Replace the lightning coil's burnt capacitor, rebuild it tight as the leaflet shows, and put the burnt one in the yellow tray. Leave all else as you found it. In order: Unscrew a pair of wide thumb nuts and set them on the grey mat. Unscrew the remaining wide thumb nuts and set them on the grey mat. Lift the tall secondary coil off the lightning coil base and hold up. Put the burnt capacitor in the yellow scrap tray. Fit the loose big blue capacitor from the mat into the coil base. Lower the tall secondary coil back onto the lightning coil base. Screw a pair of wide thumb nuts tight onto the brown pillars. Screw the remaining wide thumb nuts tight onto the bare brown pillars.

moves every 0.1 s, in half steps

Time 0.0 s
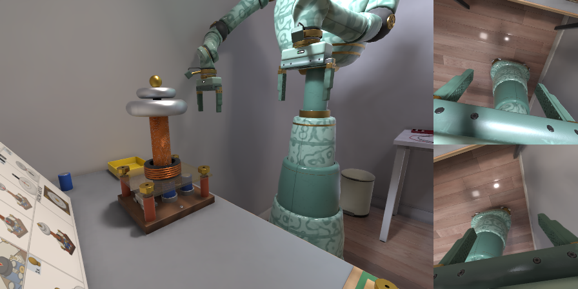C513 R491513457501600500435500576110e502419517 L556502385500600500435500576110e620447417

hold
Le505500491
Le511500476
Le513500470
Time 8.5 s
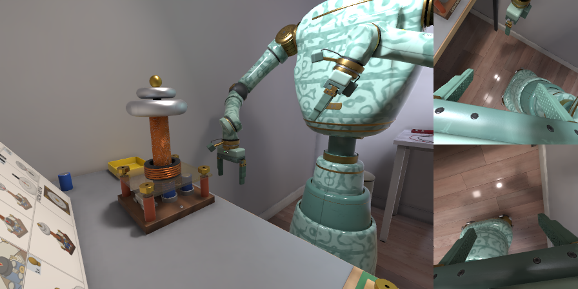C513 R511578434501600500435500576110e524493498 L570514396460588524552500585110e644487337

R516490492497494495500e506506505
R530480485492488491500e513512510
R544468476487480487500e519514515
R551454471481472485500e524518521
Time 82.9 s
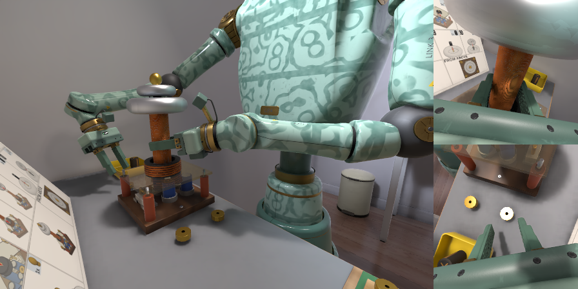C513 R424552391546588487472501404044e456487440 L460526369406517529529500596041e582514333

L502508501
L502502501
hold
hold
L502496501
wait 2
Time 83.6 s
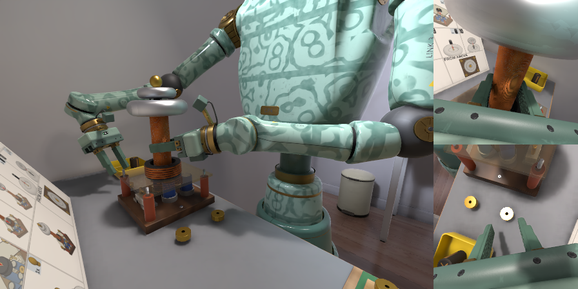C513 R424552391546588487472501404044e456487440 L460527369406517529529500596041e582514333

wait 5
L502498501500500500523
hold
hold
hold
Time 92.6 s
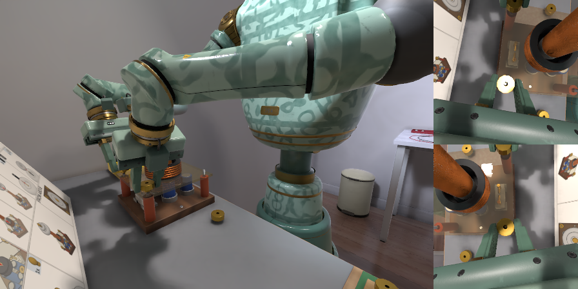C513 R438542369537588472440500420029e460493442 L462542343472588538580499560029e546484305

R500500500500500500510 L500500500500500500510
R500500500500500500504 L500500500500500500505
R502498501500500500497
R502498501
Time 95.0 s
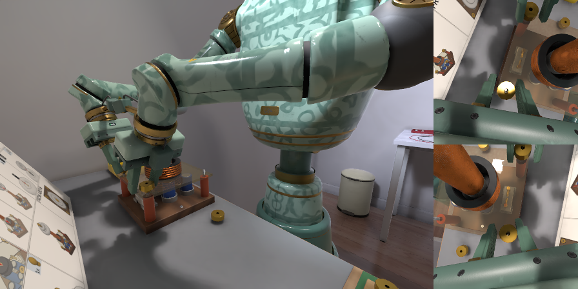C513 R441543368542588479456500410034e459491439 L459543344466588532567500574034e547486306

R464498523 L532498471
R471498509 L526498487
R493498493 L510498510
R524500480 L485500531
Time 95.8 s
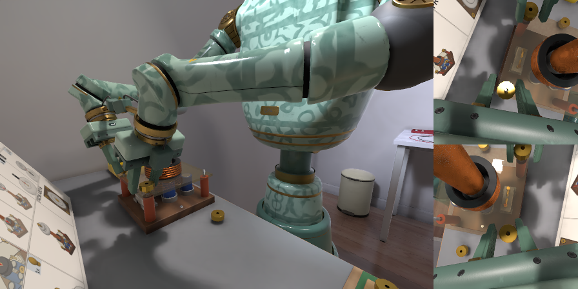C513 R440543368542588479456500410034e459491438 L460543343466588532567500574034e547486306

R464500523 L532498471
R471500509 L526498487
R493500493 L509500511
R524498480 L484502530
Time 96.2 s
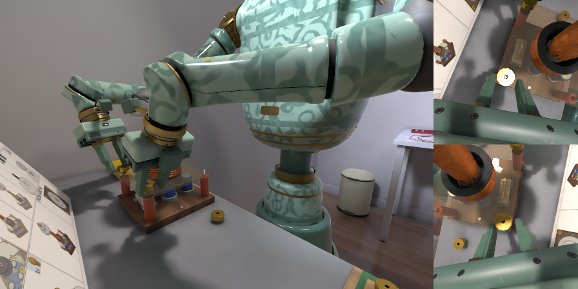C513 R436543369542588480456501410034e458489437 L463543342465588531567500574034e552486303

R538498480 L470500533
R529498496 L475500514
R507500515 L492500490
R476500524 L518498471
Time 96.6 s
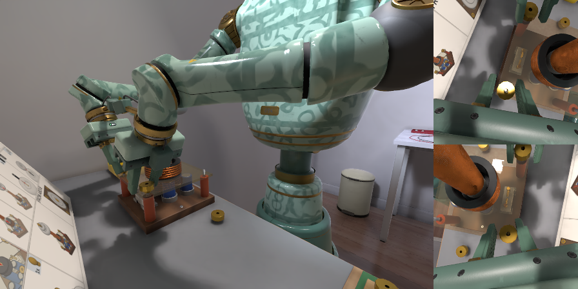C513 R440543368542588479456500410034e459491439 L460543343466588532567500574034e547486306

R461500524 L534498470
R473500508 L525498488
R496500492 L509498511
R524500480e511510488 L485500528
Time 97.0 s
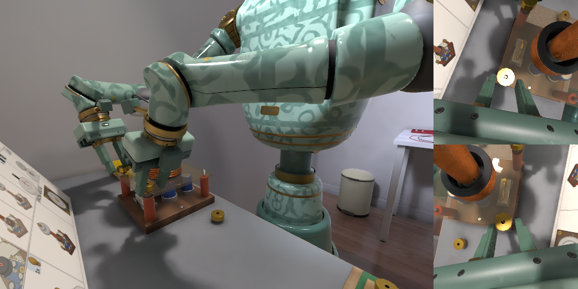C513 R436543369542588480456501410034e458489437 L463543342465588531567500574034e552486303

R537498482e516518499 L470500533
R529498496 L474500516
R507500515 L493500493
R477500523 L518498471
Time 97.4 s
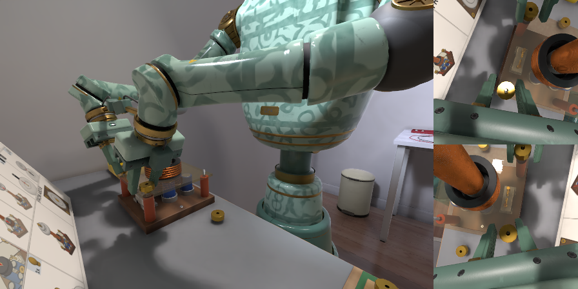C513 R440543368542588479456500410034e460492438 L460543343466588532567500574034e547486306

R464500523 L534498470
R471500509 L526498487
R493500493 L509498511
R524500480 L484500530
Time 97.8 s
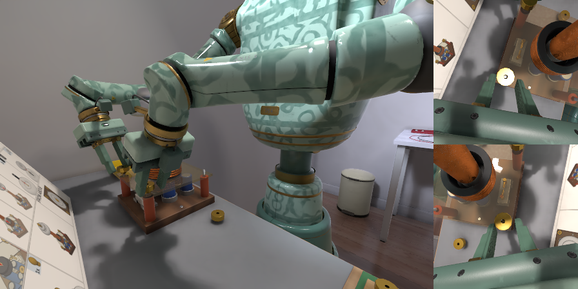C513 R436543369542588480456500410034e458490436 L463543342465588531567500574034e552487303

R540500482 L468500531
R529500496 L474500516
R505500513 L494500491
R477498523 L518498471
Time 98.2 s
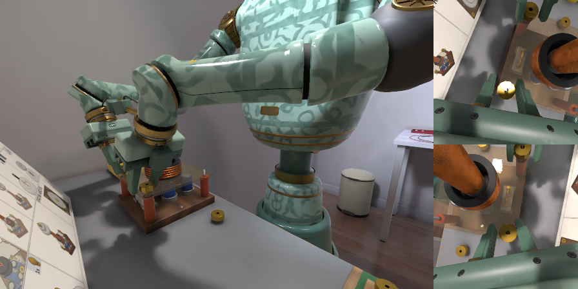C513 R440543368542588479456500410034e459492438 L460543343466588532567499574034e547486306

R464498523 L532498471
R471498509 L526498487
R486498495 L517498504
L509500509
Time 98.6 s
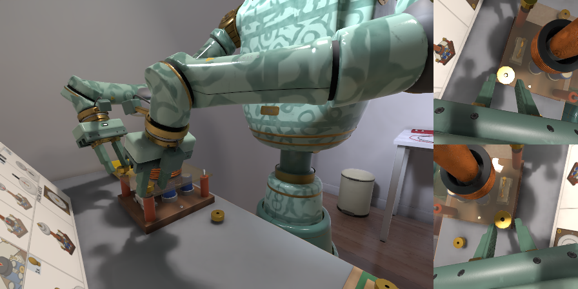C513 R435543370542588480456500410034e458489436 L465543341465588531567500574034e552487302

hold
hold
R521500488 L484500523
R541500480 L467500536
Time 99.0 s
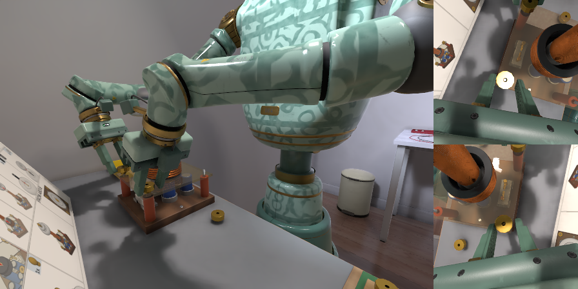C513 R438543368542588480456501410034e458490436 L462543343465588531567501574034e551487304

R537500489 L471500524
R516500509 L487500498
R485500521 L510498475
R463500525 L532498469
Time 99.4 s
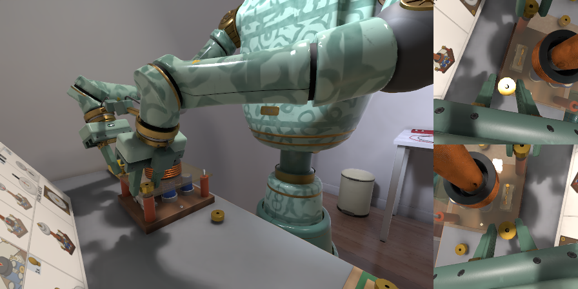C513 R438543369542588479456500410034e459491438 L461544342466588532567500574034e548486305

R468498514 L529498479
R485498497 L517498504
R515500482 L492500526
R539500479 L470500533
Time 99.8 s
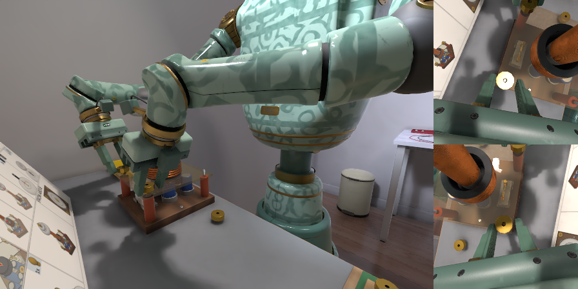C513 R438543368542588480456501410034e458490436 L462543343465588531567500574034e551487304

R534500490 L472500522
R515500510 L487500498
R486500524 L510498475
R463500525 L530498467
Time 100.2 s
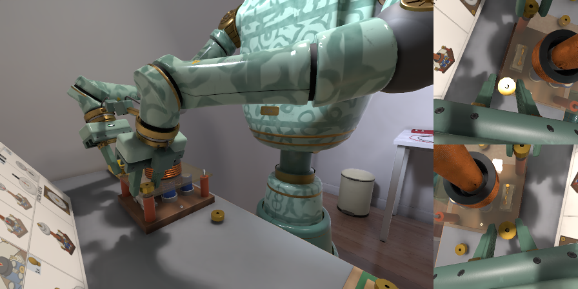C513 R438543369542588479456500410034e459491438 L462544342466588532567499574035e548486305

R468500514 L528498481
R488500496 L515498506
R515498482 L493500524
R537500479 L471500534
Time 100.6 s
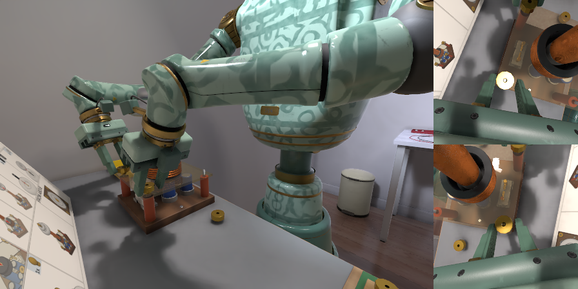C513 R438543368542588480456501410034e458490436 L462544343465588531567500574034e551487304

R533498491 L472500522
R516498509 L484500498
R485500521 L509500477
R463500525 L532500469
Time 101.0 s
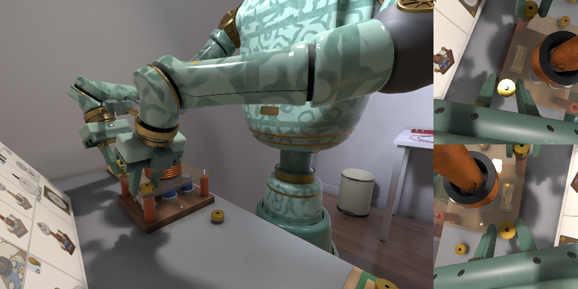C513 R438543369542588479456500410034e459491438 L461544342465588532567499574034e548487306

R468500514 L533500477
R488500496 L519498501
R515500482 L493498524
R537500479 L471500534
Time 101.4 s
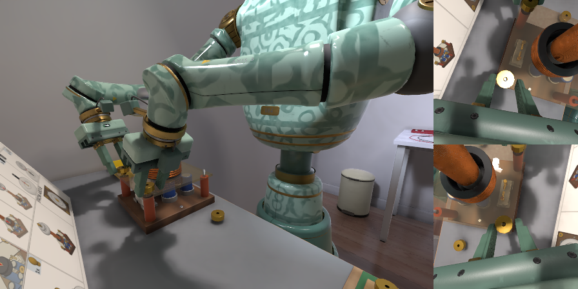C513 R438543368542588480456501410034e458490436 L462544343465589531567500574034e551487304

R534500490 L470500525
R516500509 L482498502
R485500521e502502511 L509498477
R463498525 L532498469
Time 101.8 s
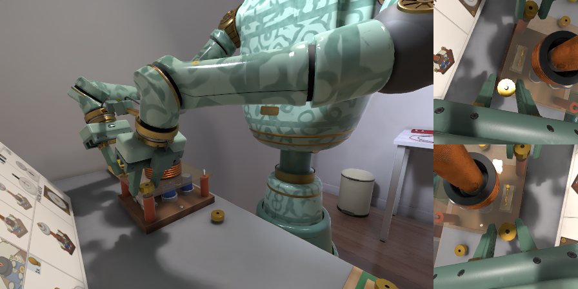C513 R439544369543588479456500410034e459492438 L461544342465588532567499574034e548487306

R463498518 L533500477
R479498502 L519498501
R512498484 L492498526
R538500478 L470500535
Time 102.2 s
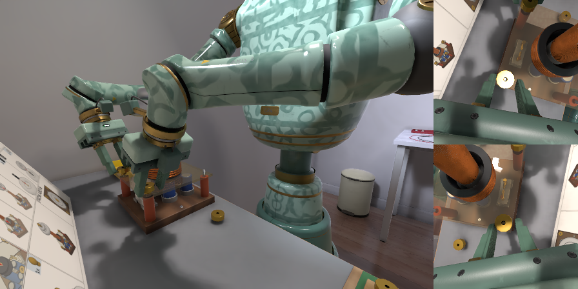C513 R437543369542589480456501410034e458490436 L462544343465589531567500574034e551487304

R538500488 L471500524
R521500505 L482498502
R497498518 L498498486
R483498517500498500500 L514498483500498500500
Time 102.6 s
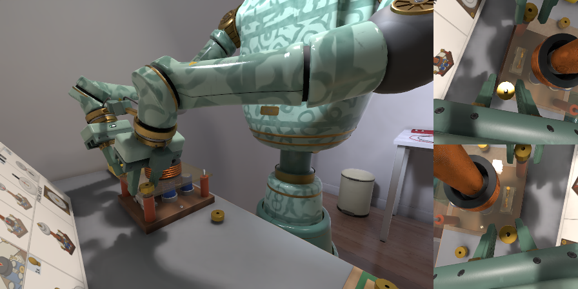C513 R441544368543588479457499410034e460492438 L460544344465588532567499574034e547487307

R480498515502482501500 L516498484499480502500
R484498508502468501492 L511498495499466502492e521504488
R492498504502476501500 L504500501500476500500
R497498505502490501492 L502500501500490500492
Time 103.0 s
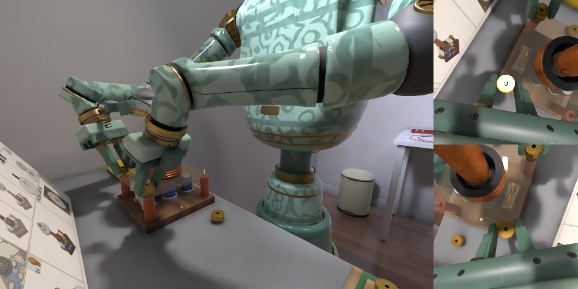C513 R439544368545588486471500404030e458489433 L461544342460588526554500584029e551487304

L502500501
R495498507502500501492 L502500501500502500492
R494498505502512501500 L502500501500514500500
R494498505502526501500 L502500501500528500500
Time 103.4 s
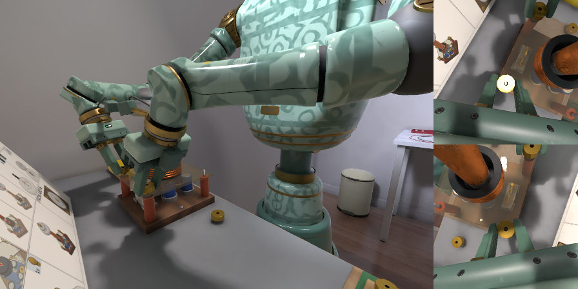C513 R439544368544588483466500406030e458489434 L462544342462588528559500581029e551487304

R495498504502536501500 L502500501498536499500
R494498505502540501500 L502500501498540499500
R494498505502536501500 L502500501498536499500
R494498505502530501500 L502500501498528499500
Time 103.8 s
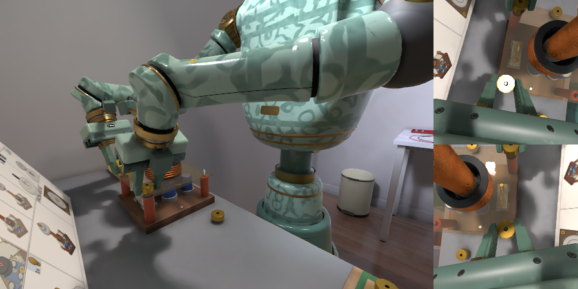C513 R439544368539588474444500417030e460492440 L462544343470588537577500564029e548485305

L502500501498516499500
hold
hold
R500500500500500500500
hold
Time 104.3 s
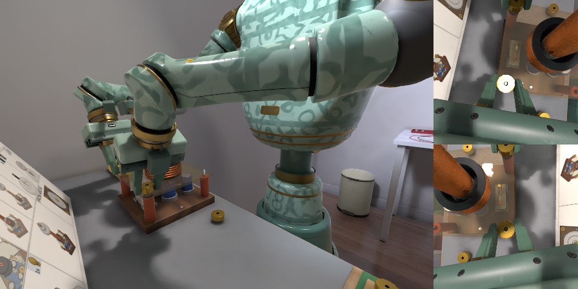C513 R439544368538588472441500419030e460493442 L462544343471588537579500561029e547485305

hold
hold
R500500500
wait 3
R500500500500500500512 L502500501500504500512
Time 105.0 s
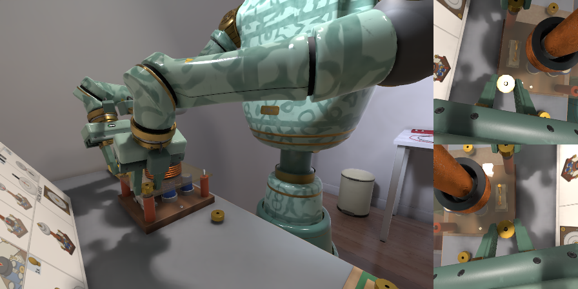C513 R439544368538588472442500419033e460493441 L462544343472588538580500561032e547485305

hold
hold
L500498500
R499494502500502500500 L501494498
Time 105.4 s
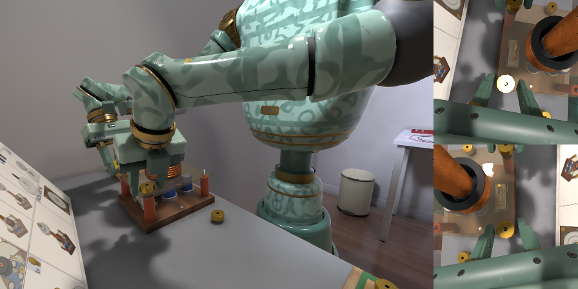C513 R439544368538588472441500419042e460493441 L462544343472588538580500559041e547485305

R493484507500506500500 L506482492
R487474518500504500503 L515472489500496500503
R485470538500504500500 L535470488500486500500
R491476557500504500500 L557480491500472500500
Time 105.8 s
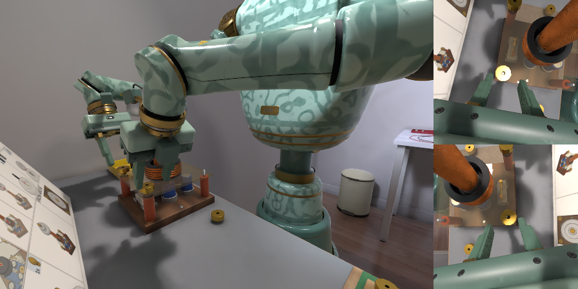C513 R436538374537588471438500421045e458491446 L467538340469588535575500566044e551483300

R506502575500506500500 L581508506500456500500
R515528589500508500500 L595532518500444500500
R521540595500508500500 L603540524502438501500
R520542593500508500500 L600538521502440501500
